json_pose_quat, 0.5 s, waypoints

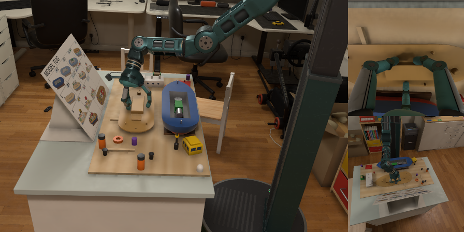R 582 141 35, -3 2 -100, -20 -98 -1, 62, tips 0 -27 153, 24 14 153, -55 32 153. Base. Camera 105 1292 716, 21 -84 -51, -96 -28 6
{"arm": {"position": [0.582, 0.141, 0.035], "rotation": [0.009, -0.995, 0.099, 0.018], "gripper": 0.062, "thumb": [0.000, -0.027, 0.153], "index": [0.024, 0.014, 0.153], "middle": [-0.055, 0.032, 0.153]}, "base": [0.000, 0.000, 0.000]}

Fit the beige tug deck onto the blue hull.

{"arm": {"position": [0.582, 0.141, 0.034], "rotation": [0.009, -0.995, 0.099, 0.017], "gripper": 0.039, "index": [0.024, 0.014, 0.152], "middle": [-0.035, 0.020, 0.152]}}
